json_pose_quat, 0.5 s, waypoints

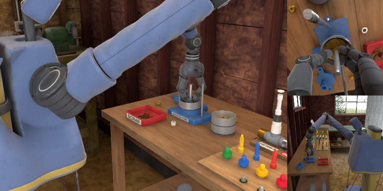R 714 -128 92, 0 0 -100, -94 34 0, 16, tips 0 -20 176, 15 19 178, -15 17 178. Base. Camera -263 -1198 594, 53 79 -32, 83 -56 -2
{"arm": {"position": [0.714, -0.128, 0.092], "rotation": [0.002, -0.574, 0.819, 0.000], "gripper": 0.016, "thumb": [0.000, -0.020, 0.176], "index": [0.015, 0.019, 0.178], "middle": [-0.015, 0.017, 0.178]}, "base": [0.000, 0.000, 0.000]}

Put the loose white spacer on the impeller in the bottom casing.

{"arm": {"position": [0.706, -0.130, 0.199], "gripper": 0.018, "thumb": [0.000, -0.021, 0.176], "index": [0.015, 0.020, 0.178], "middle": [-0.015, 0.019, 0.178]}}
